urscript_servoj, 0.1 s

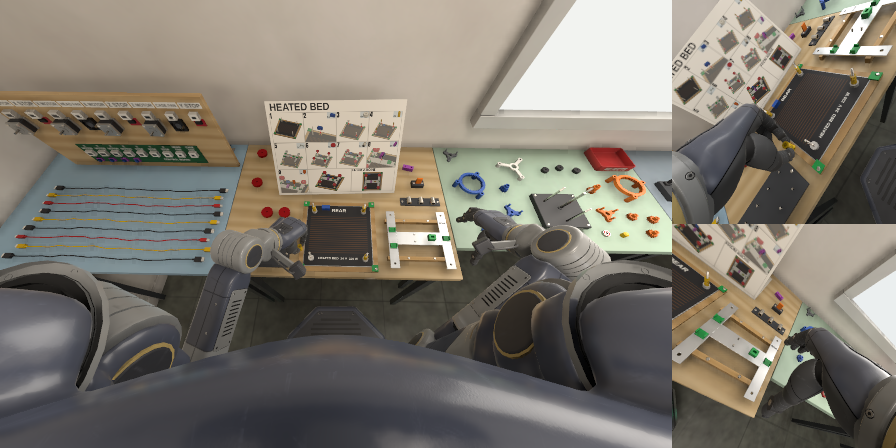R joints 30 -3 18 129 28 -98 -37, 323 -341 151, 0 0 -100, 100 0 0, 96, tips 15 -12 123, 21 106 124, 4 106 125, -13 107 122, -28 104 102. L joints -23 -20 7 129 11 -74 -11, 323 101 102, -1 -2 -100, -88 48 0, 1, tips 15 -35 125, 16 -57 126, 7 -44 65, -10 -41 58, -22 -41 52. Torso joints 664. Base. Head 0 63. Camera 95 0 685, 45 0 -89, 0 -100 0
servoj([0.5279, -0.0550, 0.3113, 2.2545, 0.4832, -1.7152, -0.6448]) # right
rq_move(0) # right
set_thumb([0.015, -0.012, 0.123]) # right
set_index([0.021, 0.106, 0.124]) # right
set_middle([0.004, 0.106, 0.125]) # right
set_ring([-0.013, 0.107, 0.122]) # right
set_little([-0.028, 0.104, 0.102]) # right
servoj([-0.3931, -0.3438, 0.1197, 2.2589, 0.1873, -1.2839, -0.1992]) # left
rq_move(253) # left
set_thumb([0.015, -0.035, 0.125]) # left
set_index([0.016, -0.057, 0.126]) # left
set_middle([0.007, -0.044, 0.065]) # left
set_ring([-0.010, -0.041, 0.058]) # left
set_little([-0.022, -0.041, 0.052]) # left
set_torso([0.664])
set_base([0.000, 0.000, 0.0000])
set_head([-0.0009, 1.0981])

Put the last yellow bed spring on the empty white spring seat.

servoj([-0.4225, -0.3329, 0.0660, 2.2435, 0.1521, -1.2715, -0.1623]) # left
rq_move(255) # left
set_thumb([0.016, -0.043, 0.122]) # left
set_index([0.017, -0.049, 0.123]) # left
set_middle([0.006, -0.044, 0.065]) # left
set_ring([-0.010, -0.042, 0.058]) # left
set_little([-0.021, -0.040, 0.052]) # left
set_head([0.0000, 1.0965])
